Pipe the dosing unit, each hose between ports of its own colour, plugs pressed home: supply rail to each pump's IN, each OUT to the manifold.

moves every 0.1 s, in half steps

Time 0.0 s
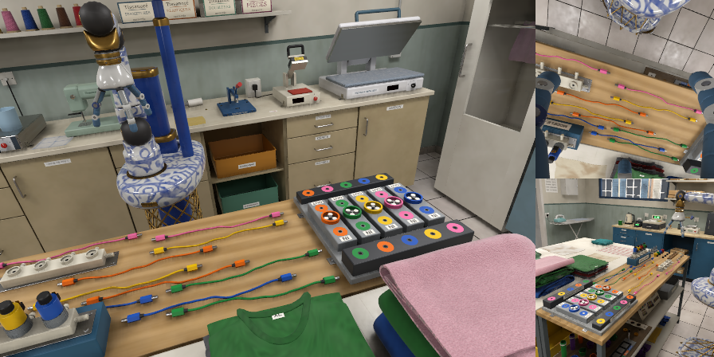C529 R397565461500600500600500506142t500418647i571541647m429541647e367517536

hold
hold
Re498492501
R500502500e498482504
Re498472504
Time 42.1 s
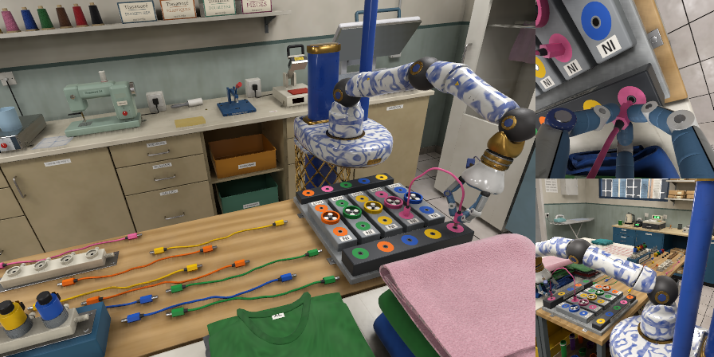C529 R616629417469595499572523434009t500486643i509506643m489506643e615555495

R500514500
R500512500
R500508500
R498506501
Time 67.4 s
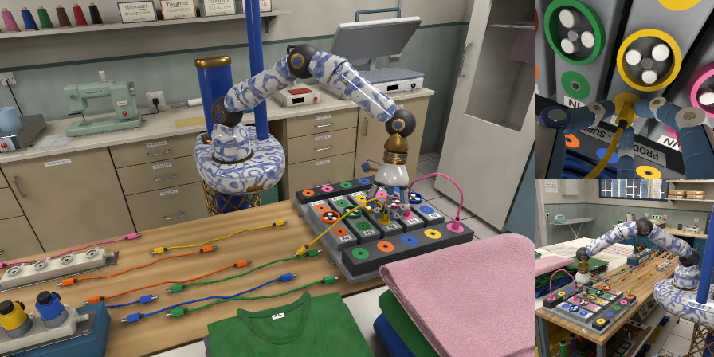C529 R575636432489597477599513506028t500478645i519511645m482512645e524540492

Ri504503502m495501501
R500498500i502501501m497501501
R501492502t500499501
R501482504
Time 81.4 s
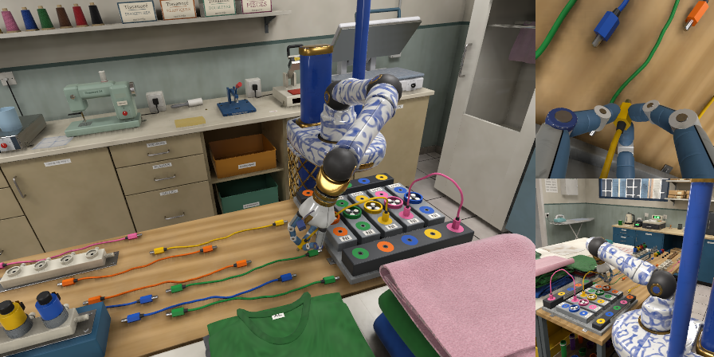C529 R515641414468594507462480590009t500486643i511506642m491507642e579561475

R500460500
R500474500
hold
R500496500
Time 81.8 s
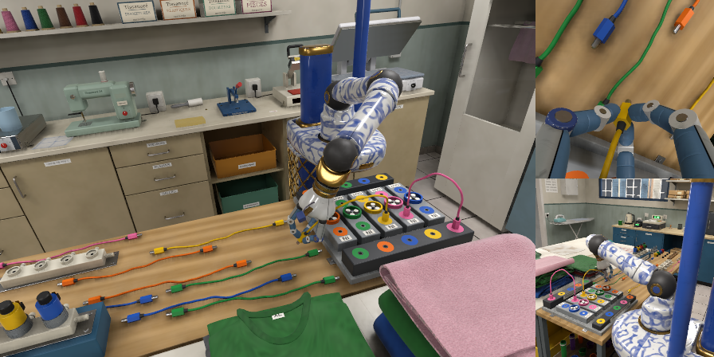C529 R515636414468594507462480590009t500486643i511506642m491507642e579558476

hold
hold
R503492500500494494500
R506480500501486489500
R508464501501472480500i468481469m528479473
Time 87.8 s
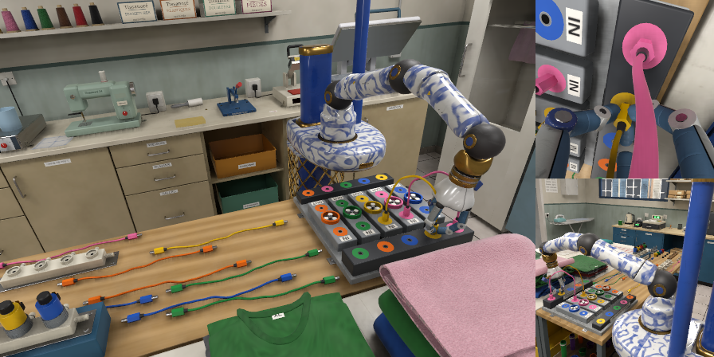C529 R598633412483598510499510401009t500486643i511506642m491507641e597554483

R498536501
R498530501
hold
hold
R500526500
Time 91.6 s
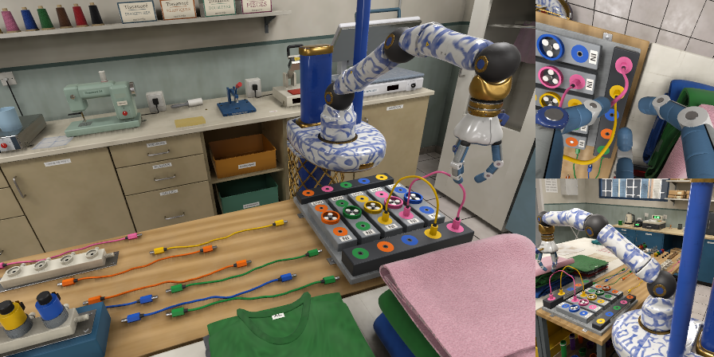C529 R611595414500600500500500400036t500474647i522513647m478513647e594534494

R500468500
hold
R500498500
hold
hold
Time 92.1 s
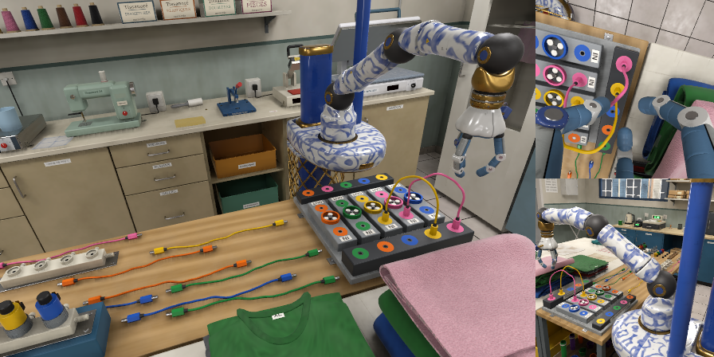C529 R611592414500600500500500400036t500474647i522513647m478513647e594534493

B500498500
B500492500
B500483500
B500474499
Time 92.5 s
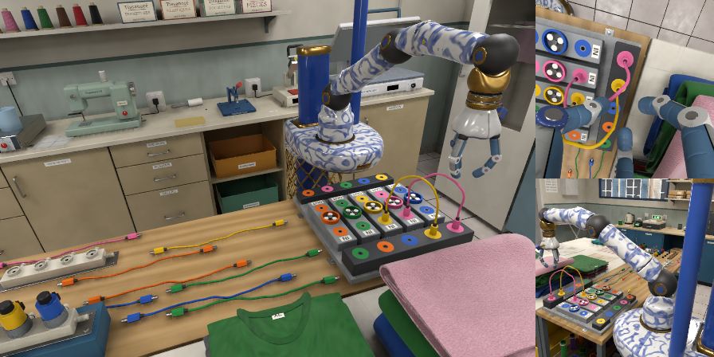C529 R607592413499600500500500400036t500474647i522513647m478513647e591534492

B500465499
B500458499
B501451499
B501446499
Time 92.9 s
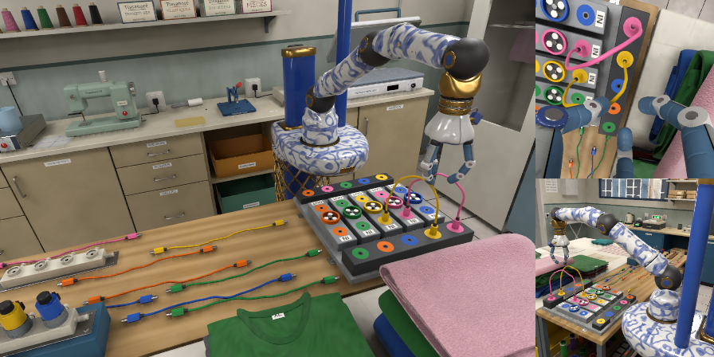C529 R588592407499600500500500400036t500474647i522513647m478513647e575534487

B500442499
B500439499
B500437499
B500437499
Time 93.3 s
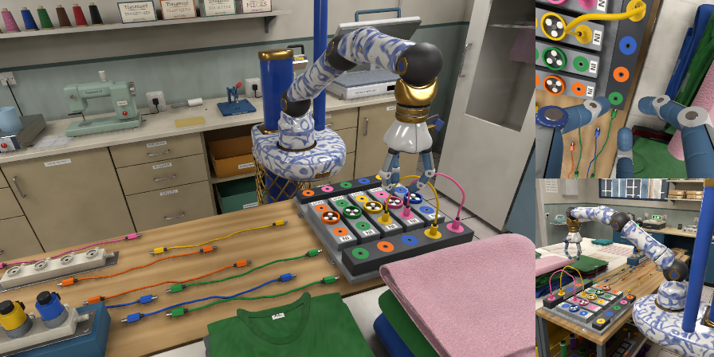C529 R563592400500600500499500400036t500474647i522513647m478513647e550534480

B500438499
B501441498
B501444499
B500450499
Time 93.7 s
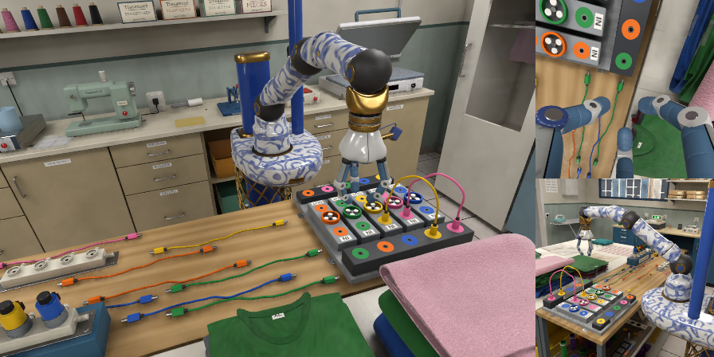C529 R539592392500600500499500400036t500474647i522513647m478513647e526534473

B500456499
B500463499
B500472499
B500480500
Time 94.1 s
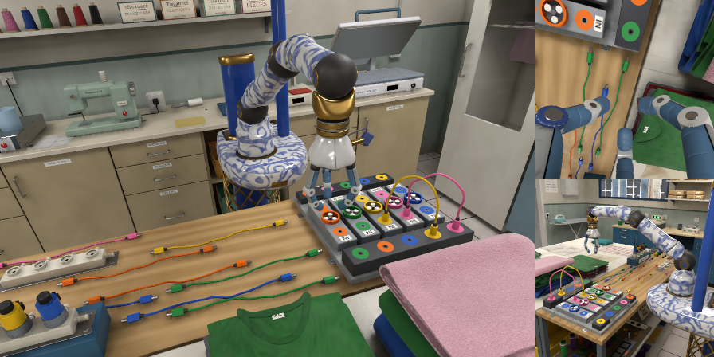C529 R525592388500600500499500400036t500474647i522513647m478513647e511534468

B500489500
hold
hold
hold
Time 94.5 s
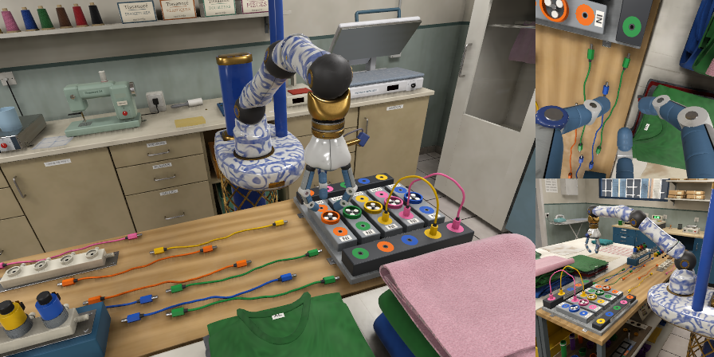C529 R524592388500600500499500400036t500474647i522513647m478513647e508534468

hold
hold
R496508501502508499500t500503499i497498499m503498499
R490518501502518496500t500511496i487492494m513492494
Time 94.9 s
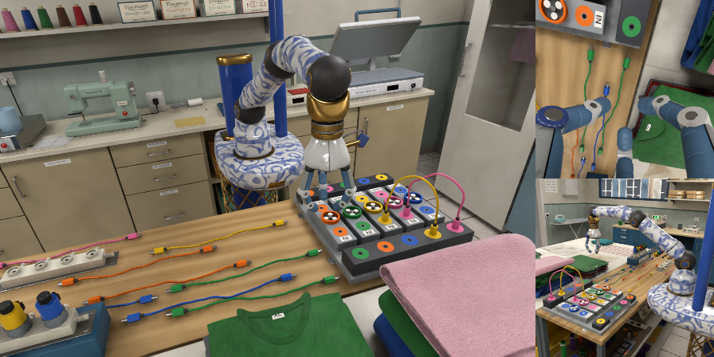C529 R523593388500600501495501400032t500475646i521512646m479512646e508534468

R479534500502532493500t500503499i496498499m503498499
R470546499502546493500t500510496i488493494m512493494
R467556499503554492500t500496502i506503503m495503503
R466558500506556492500i506504503
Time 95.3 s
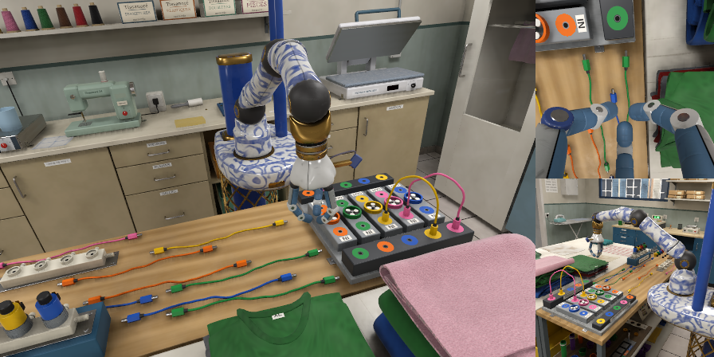C529 R518604388506600502463504407019t500481645i514508644m486508644e506533468

R463560500508556491500t500494503
R465560499508558491500
R465560499509558492500
R466560500511558491500
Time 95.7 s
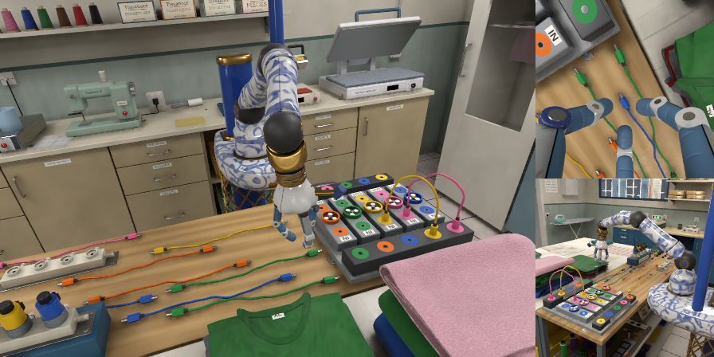C529 R511616388514599505429513431029t500477647i519511646m481511646e504535465

R466562500512556492500
R466560500512554492500
R469562501510550494500
R473560500509542495500
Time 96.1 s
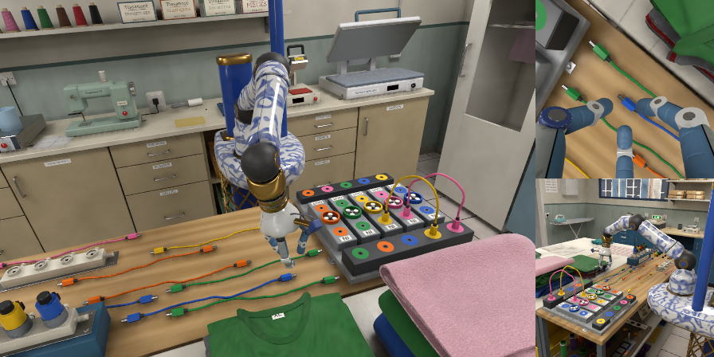C529 R504629388521598506410522464030t500477647i520512646m481511646e500540461

R482560500507526496500
R490558501504514499500
R497546500
R501530502
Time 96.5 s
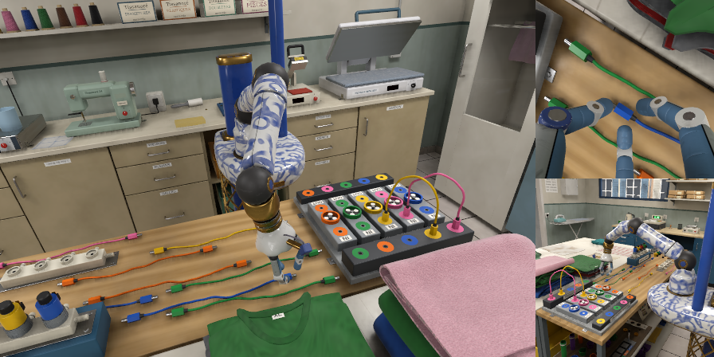C529 R503640388523597507407524473030t500477647i520512646m481511646e499545457

R500512500
hold
R500500500
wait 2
R498506507
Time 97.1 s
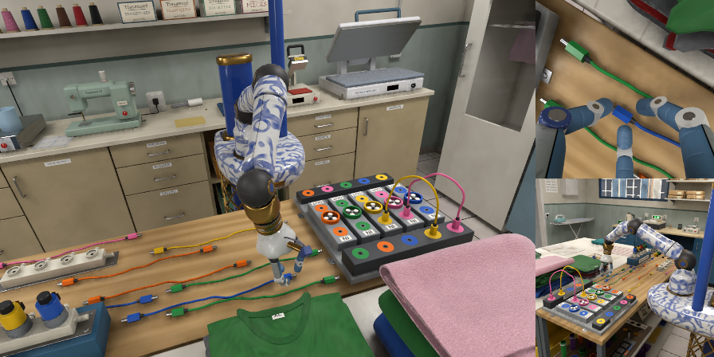C529 R503641388523597507407524473030t500477647i520512646m481511646e499546457

R495512512500502500500e508498503
R494522518
R496528522499504498500
R493528519
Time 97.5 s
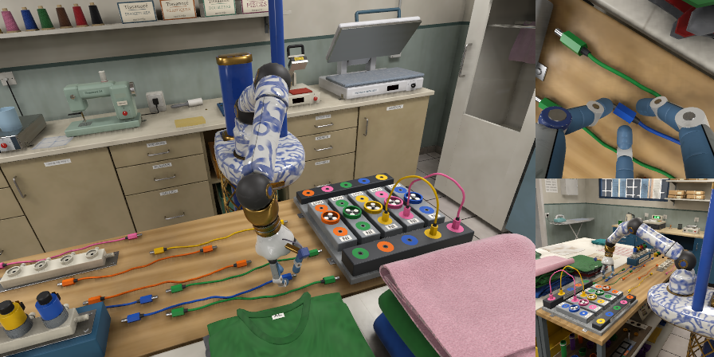C529 R502645391523597506406524474030t500477647i520512646m481511646e501545458

R495524512500502500500
R498518504
R501512502t500503500i498499500m502499500
R498506501t500505500i496498500m504498500
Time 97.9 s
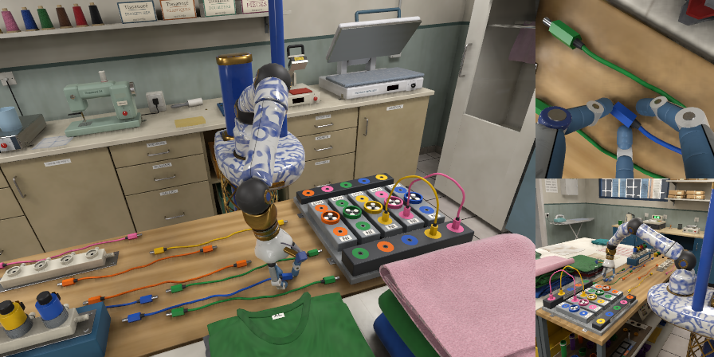C529 R501649393524597506406524475029t500477647i519511646m481511646e501546457

R497506500t500501500
R496506498i496498500m504498500
R494506500t500502499i498499500m502499500
Rt500504499
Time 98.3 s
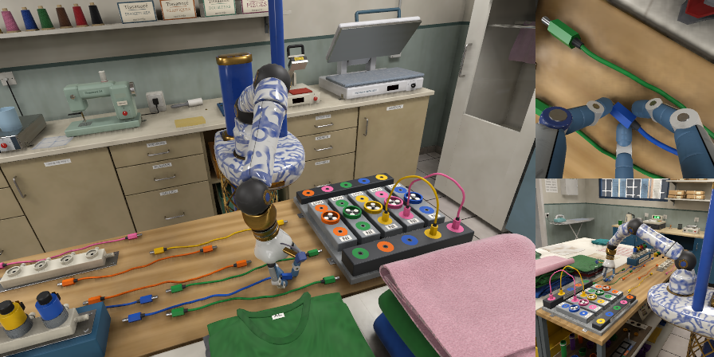C529 R501649393524597506406524475023t500476647i515509646m484508646e500546457

R496504498
hold
R496506498
R497506500500500500500
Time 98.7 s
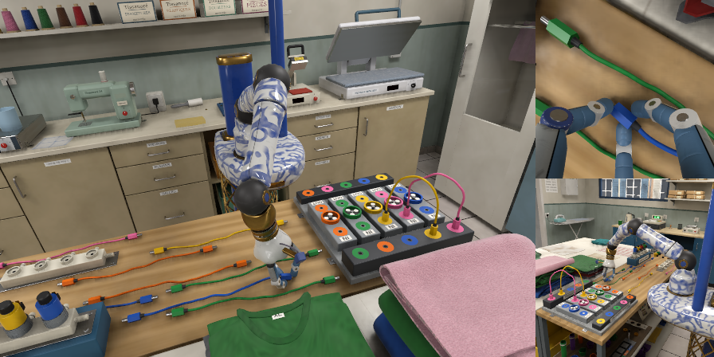C529 R501649392524597506406525475022t500477647i515508646m485508646e500546457

R497506500502500496500
R494504500504500489500
R493506498506500479500
R493506498508500469500
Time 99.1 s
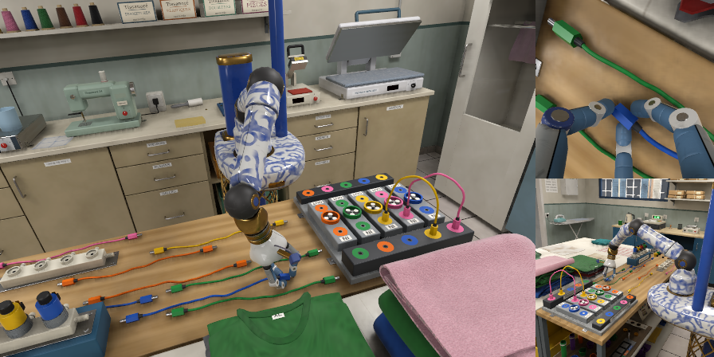C529 R500649392534594508409535476021t500479647i515507646m485507646e496548455

R493506498511500464500i500502500m500502500
R494506500511500461500
R496506498510500462500i499503500
R496506498510500460500
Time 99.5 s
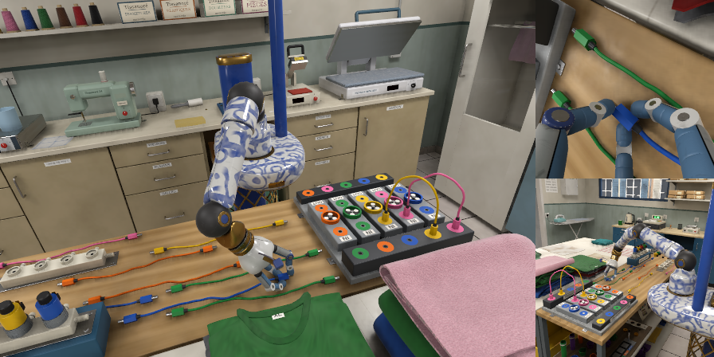C529 R499649392557581515422559479020t500479647i515508645m485508645e483555450

R496508498510500460500
R497508500511500461500i500502501
R497506500510500465500
R500506500508502472500
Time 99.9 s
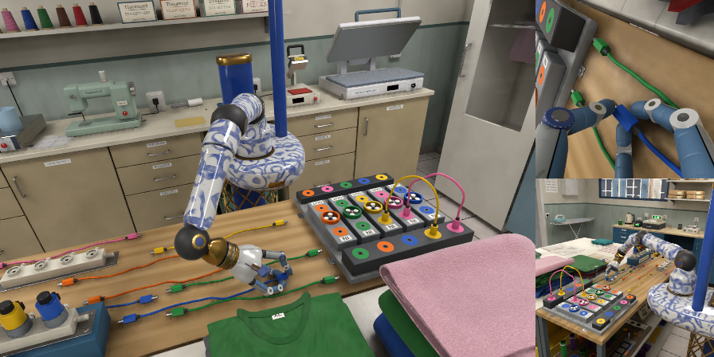C529 R499649392575563520439578484019t500479647i514507645m485507645e471567447

R500506500504502480500
R501504502504500489500i501502501
hold
hold
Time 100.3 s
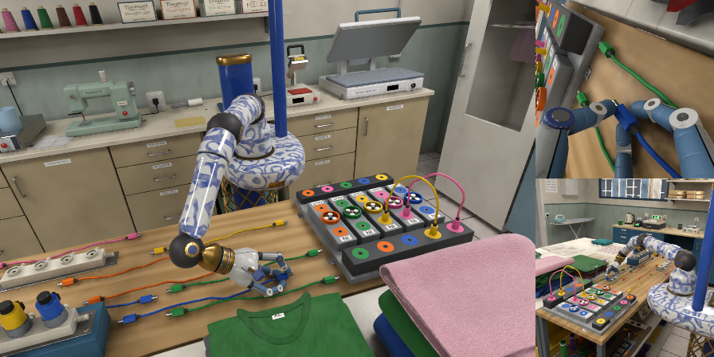C529 R498649392579558521444582485019t500480646i514507645m485507645e468573447

Rt500504498i497500499m504499499
Rt500515492i484492490m517491490
Rt500526484i470484477m531484476
Rt500529480i464481466m537481465
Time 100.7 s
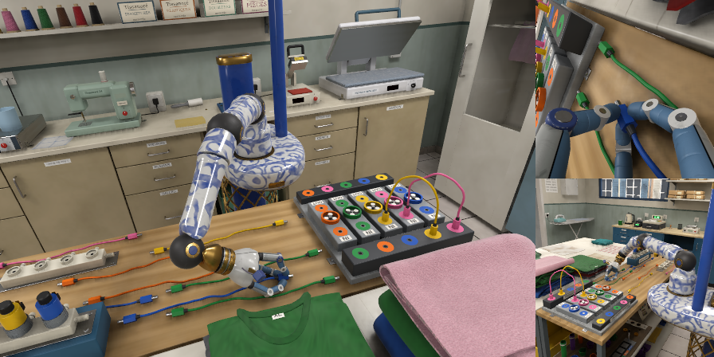C529 R499649392579557521444582485010t500487643i512505643m488505644e468573447

hold
Rt500526482m535481467
R500496500
R500484500
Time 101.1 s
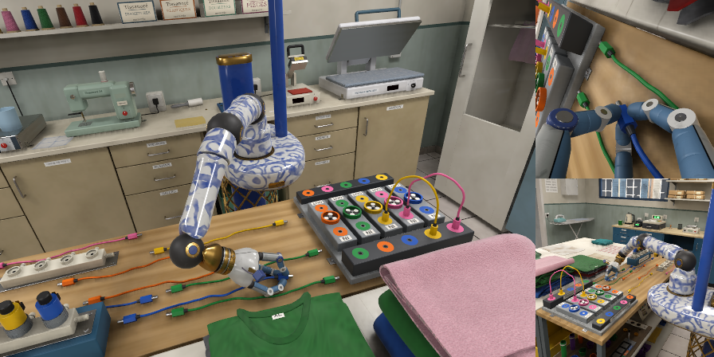C529 R499649392579557521445582485010t500487643i512505643m488505644e468573447

R500472500i465482468
R500460500
R500452500
R500460500m536482466
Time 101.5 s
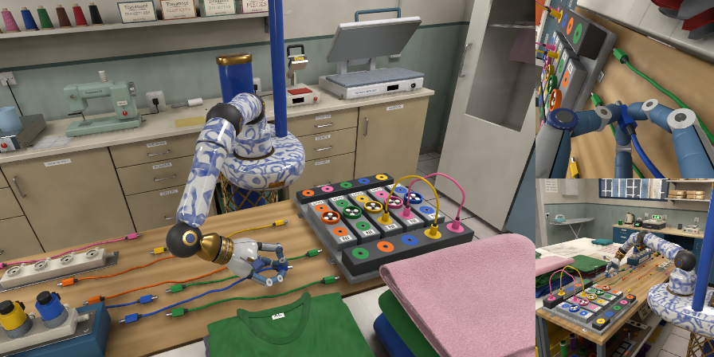C529 R499641392579557521444582485010t500487643i512505643m488505644e468567448

R500474500
R500488500
hold
Rt500525483i464483467
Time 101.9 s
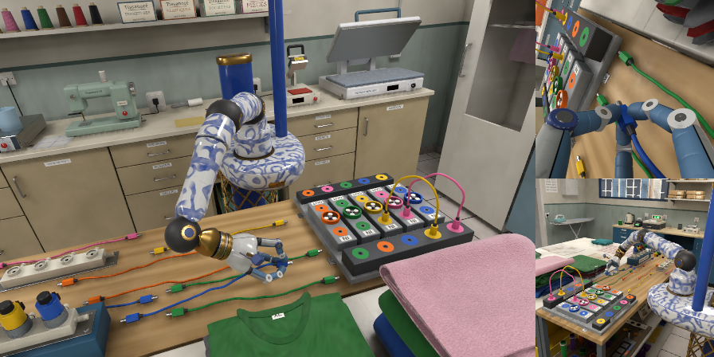C529 R499638392579557521444582485009t500487643i512505643m488505643e468564448

hold
R500498500
R504496499497500505500
R507490499492498512500
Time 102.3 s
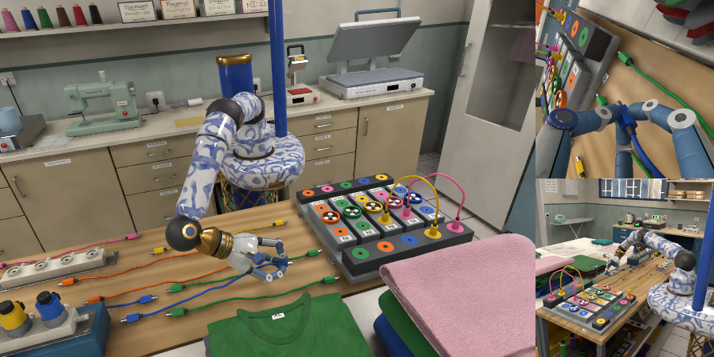C529 R499638392578560520443580484009t500487643i512505643m488505644e469564448

R514484498487498522500
R517478496482498531500e555430518
R522474494479496537500e569424525
R524472495479494540500
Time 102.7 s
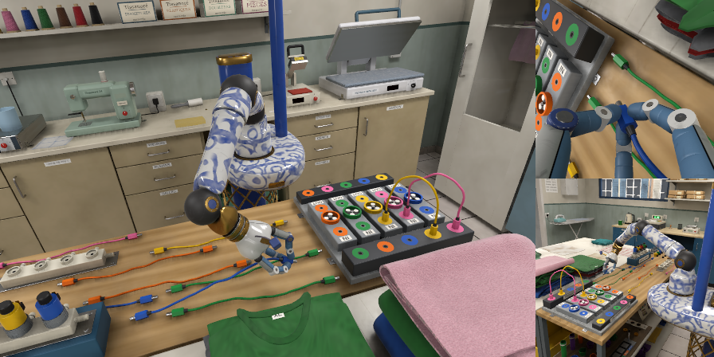C529 R503634391562577513427563473009t500488643i512505643m488505644e479550452

R524472495480494541500
R524472495480494541500
R526472496480492541500
R526474496483492541500t500525484i464483467
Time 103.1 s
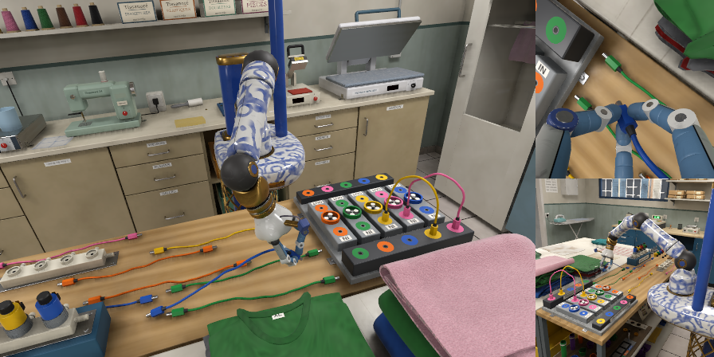C529 R507629390537593503415536462009t500488643i512505643m488505644e493538460

R526474496484492543500m537483465
R526476496484492543500
R526474496484492543500
R527474495484492543500
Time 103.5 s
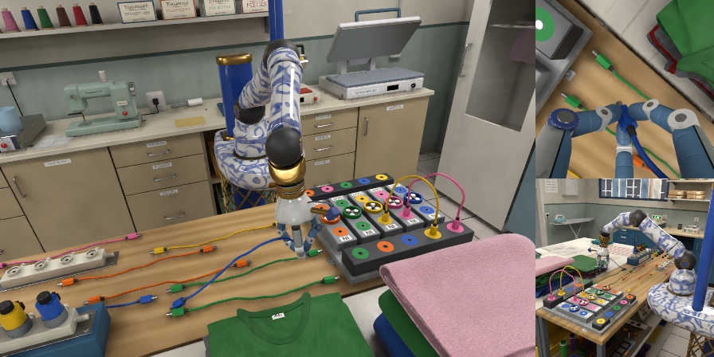C529 R512624388508599493411504455009t500488643i512506643m489506644e507533468

R527476495486492544500
R527476495487492543500
R524478495489492542500
R523480496489494539500
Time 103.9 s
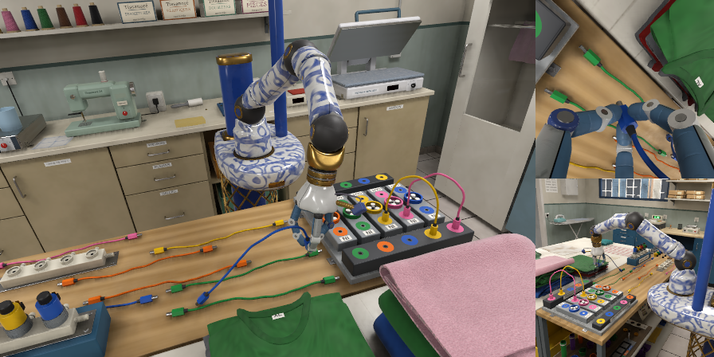C529 R516619387480597484417474451009t500488643i512506643m489506644e521535474

R519484497492496531500t500524484i463483466
R511492498494498521500
R504496499498498510500
hold
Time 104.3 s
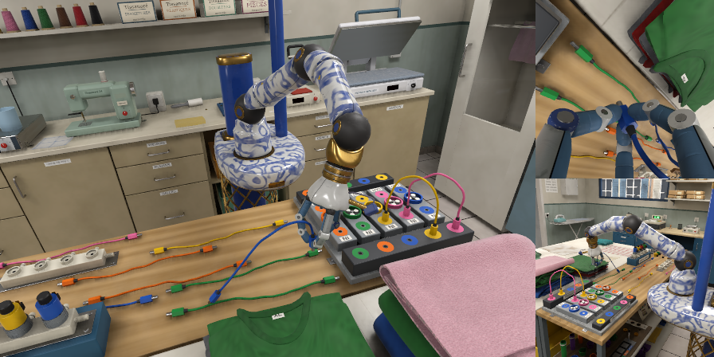C529 R518617386468593480422462451009t500488643i511506643m489506644e528539477

hold
R500500500
hold
B500505500
B500512500
Rt500523485m537482464 B500521500
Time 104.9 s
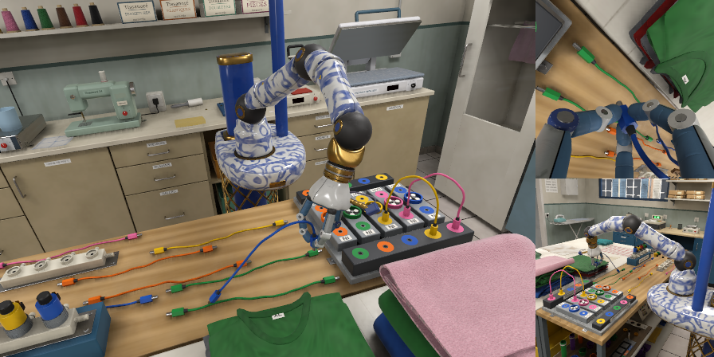C529 R519617387468593480421463451009t500488643i511506643m488506644e530539478

B499529500
B499537500
R501500502498500501500 B499543500
B500547501
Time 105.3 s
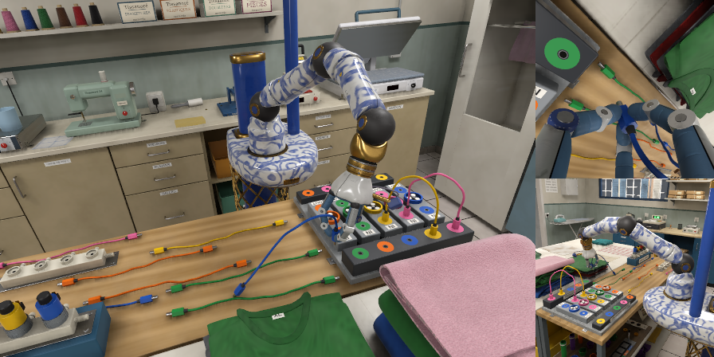C529 R534617391468593480422462451009t500488643i511506643m489506644e544539482

B499550501
R500498500 B499551500
Ri462484465m538483463 B499550500
B500549500
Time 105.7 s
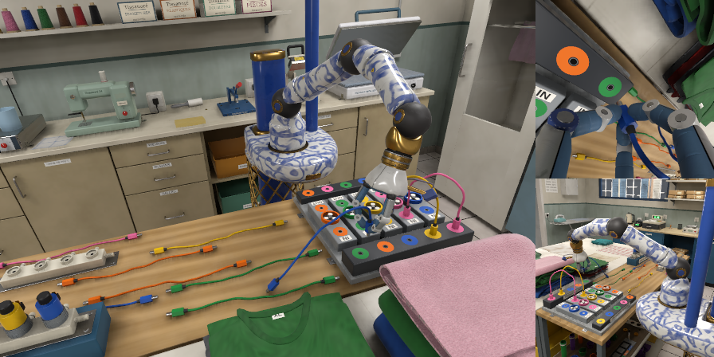C529 R554617397468592480422462451009t500488643i511506643m489506644e564539488

B499546501
B499540500
B499534500
B500527500
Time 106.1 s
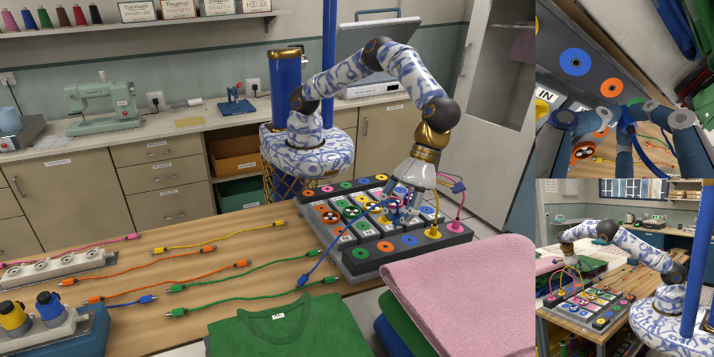C529 R569617402468592480422462451009t500488643i511506643m489506644e581539493

B500519501
Rt500522486 B500510500
hold
hold
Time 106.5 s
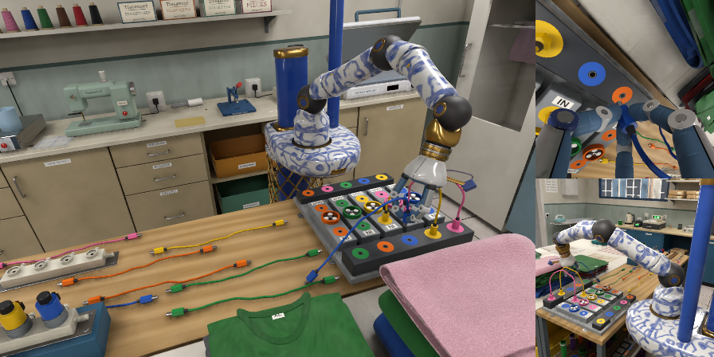C529 R576617404468592480422462451009t500488643i511506643m489506644e586539495

hold
hold
hold
hold
